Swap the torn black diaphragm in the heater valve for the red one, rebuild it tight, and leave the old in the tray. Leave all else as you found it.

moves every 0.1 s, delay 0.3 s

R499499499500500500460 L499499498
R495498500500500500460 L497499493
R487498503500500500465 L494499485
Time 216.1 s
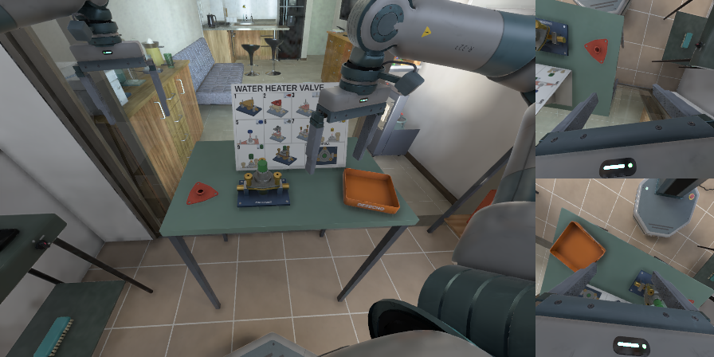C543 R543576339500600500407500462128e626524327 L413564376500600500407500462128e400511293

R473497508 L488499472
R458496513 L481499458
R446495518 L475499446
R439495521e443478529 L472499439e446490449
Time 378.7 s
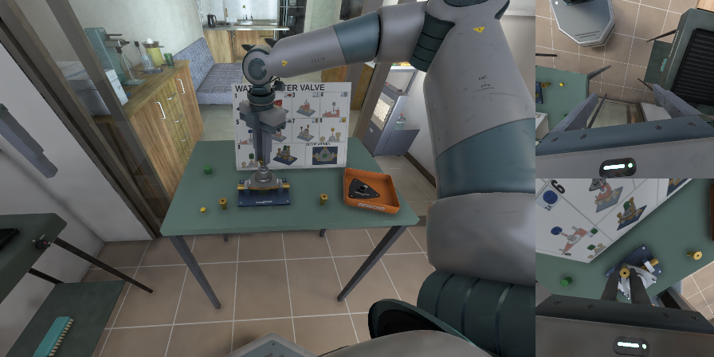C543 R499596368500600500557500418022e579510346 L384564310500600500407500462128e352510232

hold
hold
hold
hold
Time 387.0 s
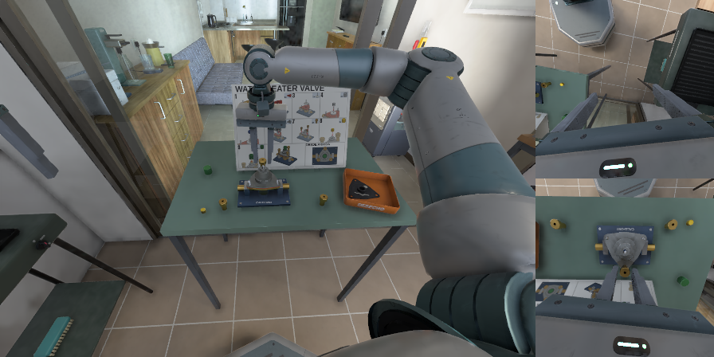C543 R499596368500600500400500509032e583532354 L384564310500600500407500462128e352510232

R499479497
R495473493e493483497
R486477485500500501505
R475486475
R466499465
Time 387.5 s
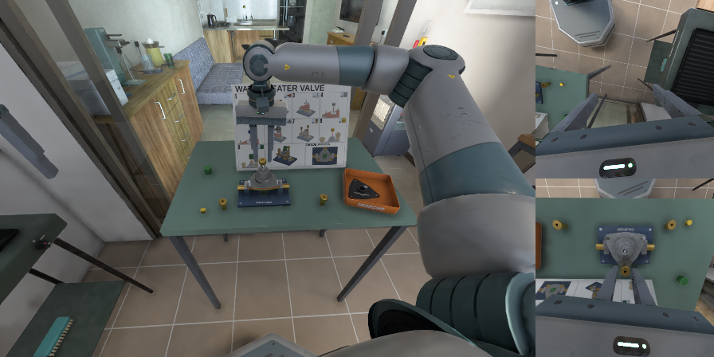C543 R499592368500600500400500509032e582529353 L384564310500600500407500462128e352510232

R459512459500500500500
R457521456
R457527455
R459530456e455507506
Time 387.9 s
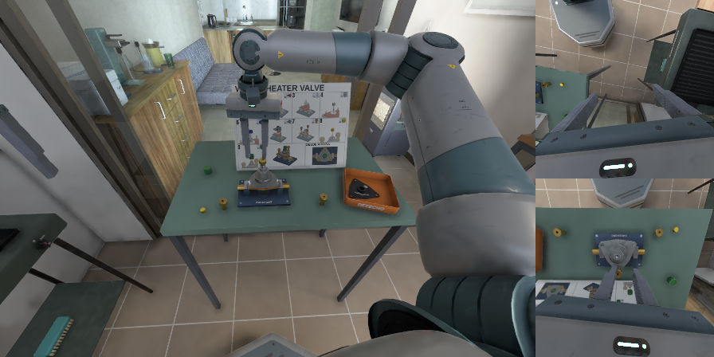C543 R491588361500600500400500509037e575526354 L384564310500600500407500462128e352510232

R463531460
R469529467
R477524475
R485518484
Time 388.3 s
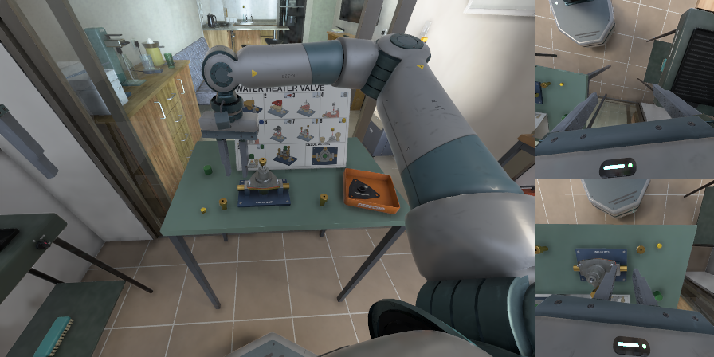C543 R478597347500600500400500509037e561528356 L384564310500600500407500462128e352510232

R492514491
R498510496
R500507498
R501504499
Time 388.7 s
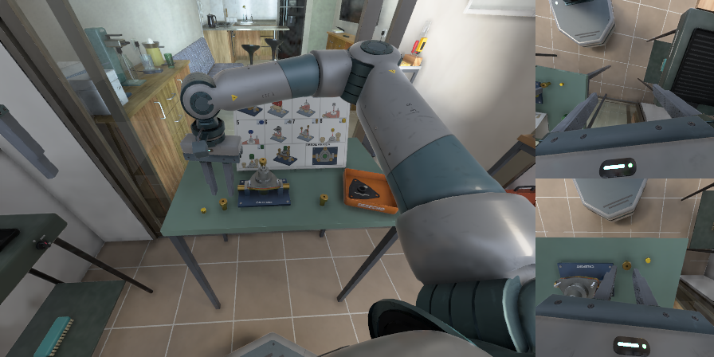C543 R470605340500600500400500509037e553531356 L384564310500600500407500462128e353510232

hold
hold
hold
hold
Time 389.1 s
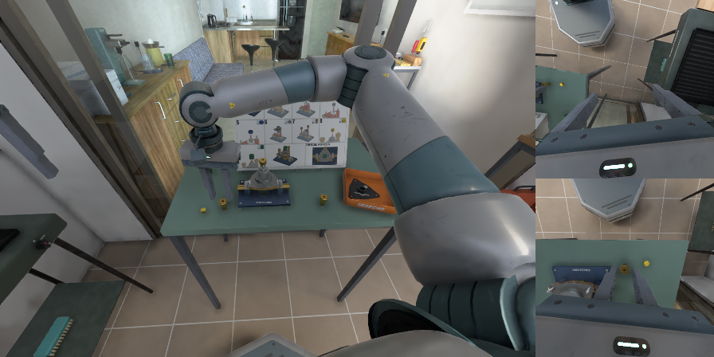C543 R470607339500600500400500509037e553532357 L384564310500600500407500462128e352510232

hold
R502500500
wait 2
R501506500
R502512501
R502516501
R502516501
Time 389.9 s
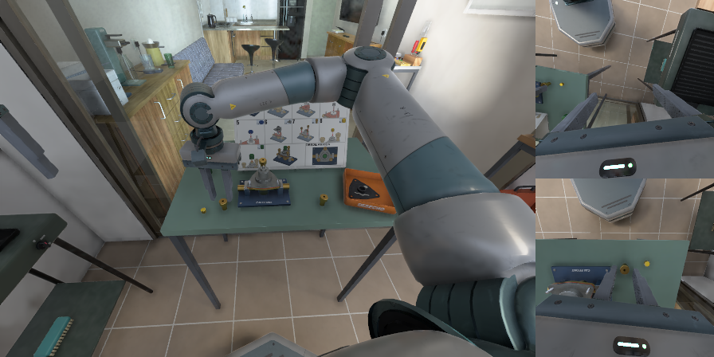C543 R470607340500600500400500509037e553532357 L384564310500600500407500462128e352510232

R501511500
hold
hold
hold
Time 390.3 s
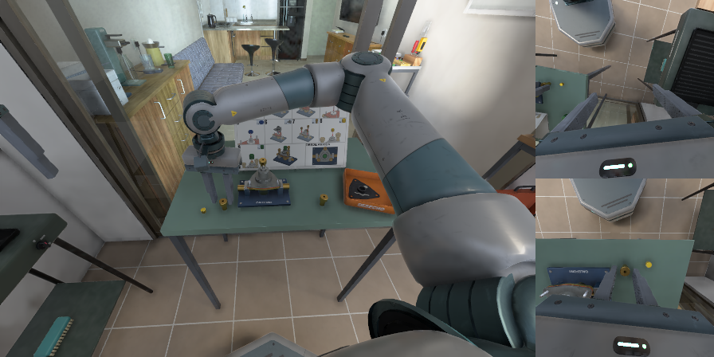C543 R470612340500600500400500509037e553535357 L384564310500600500407500462128e352510232

R501500499500500500463
hold
hold
hold
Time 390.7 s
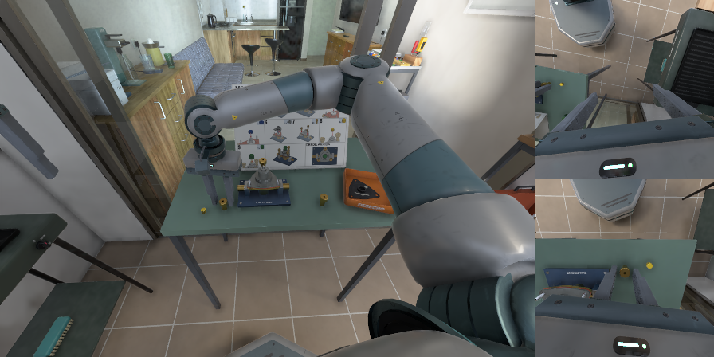C543 R470613340500600500400500509035e553536358 L384564310500600500407500462128e352510232

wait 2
R502491500500491500500
R503482500500481500500
R508467503500467500500e510485497
R515456506500457500500
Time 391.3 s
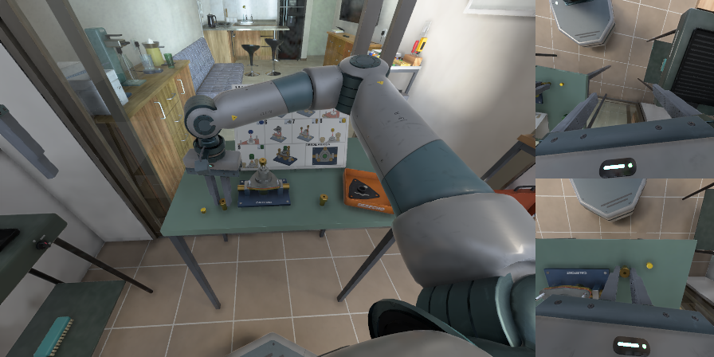C543 R470613340500600500400500508023e553536358 L384564310500600500407500462128e352510232

R526450512500450500500
R535450516500446500500
R541457519500445500500
R542466519500445500500e540498496
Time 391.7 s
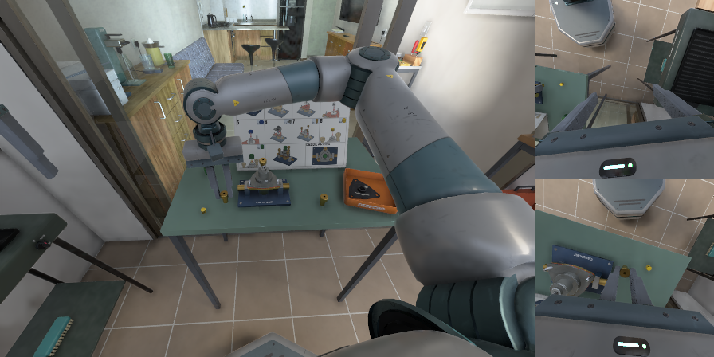C543 R473602342500600500405500468023e557531357 L384564310500600500407500462128e353510232

R536478517500446500500e533502497
R528488513501447499500
R517497507501453499500
R509503503501461500500
